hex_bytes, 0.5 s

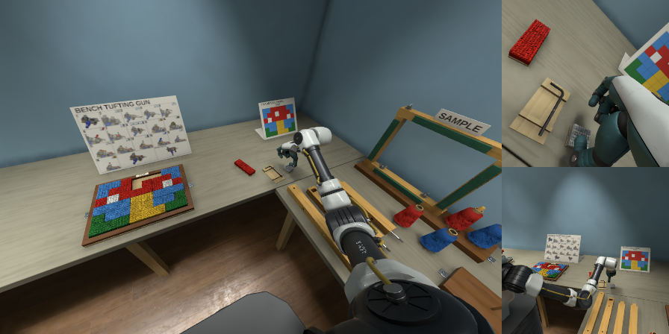R 191 529 598, 0 100 0, -58 0 82, 29, tips 16 16 107, 16 78 108, 6 44 74, -10 40 66, -21 39 60. Base. Head -26 38. Camera 600, 3 69 72, 100 -5 0

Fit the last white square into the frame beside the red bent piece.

68F7A1A177FD8066CEB1A800800800800800800800800800800800800800800800800800800800800
